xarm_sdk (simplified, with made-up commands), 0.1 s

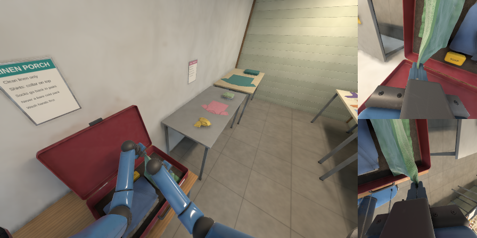R 502 61 290, 35 -26 -90, 72 -54 43, 6. L 648 255 287, 45 -13 -88, -67 61 -43, 4. Base. Head 0 38. Camera 117 0 1019, 79 0 -61, 0 -100 0
right.set_servo_cartesian([501.8, 60.5, 290.2, 154.2, 0.2, 52.9])
right.set_gripper_position(56)
left.set_servo_cartesian([648.2, 255.1, 287.0, -154.2, 10.9, -127.0])
left.set_gripper_position(36)
base.move(0.0, 0.0, 0.0)
head.move(0.1, 37.9)

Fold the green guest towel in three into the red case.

right.set_servo_cartesian([514.1, 50.9, 276.8, 153.4, 0.1, 53.0])
right.set_gripper_position(55)
left.set_servo_cartesian([661.0, 245.9, 274.0, -153.4, 11.0, -127.4])
left.set_gripper_position(17)
head.move(0.0, 37.9)
